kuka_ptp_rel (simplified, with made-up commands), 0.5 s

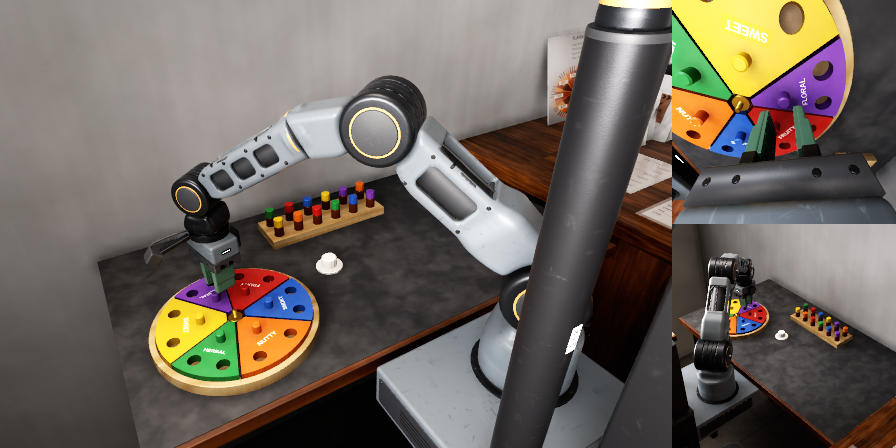R joints -41 41 80 -1 59 -62, 469 350 75, 1 -1 -100, 97 23 0, 25. Torso joints 480. Base. Camera -251 493 621, 74 -41 -53, -50 -87 -3

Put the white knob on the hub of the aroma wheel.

PTP_REL {A1 11.62, A2 -10.45, A3 17.29, A4 0.42, A5 -7.06, A6 -22.36}
GRIP(48.6)
